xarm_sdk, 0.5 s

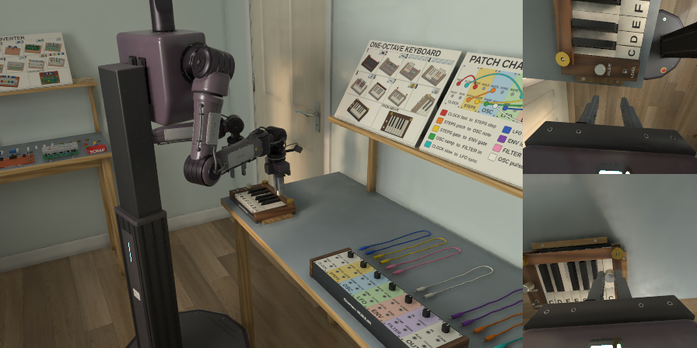R 352 -189 100, 6 -1 -100, -27 -96 0, 19. L 367 76 90, 1 0 -100, -96 26 -1, 39. Base. Camera -737 -1379 804, 60 71 -37, 75 -66 -4
right.set_servo_cartesian([352.0, -188.6, 100.4, -179.8, -3.4, -15.4])
right.set_gripper_position(144)
left.set_servo_cartesian([366.7, 75.9, 90.0, -179.6, 0.1, -105.2])
left.set_gripper_position(304)
base.move(0.0, 0.0, 0.0)

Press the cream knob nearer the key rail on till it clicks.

right.set_servo_cartesian([344.5, -56.4, 99.7, -179.6, -1.3, -15.5])
right.set_gripper_position(2)
left.set_servo_cartesian([345.3, 215.2, 104.2, -179.8, 0.1, -105.2])
left.set_gripper_position(464)
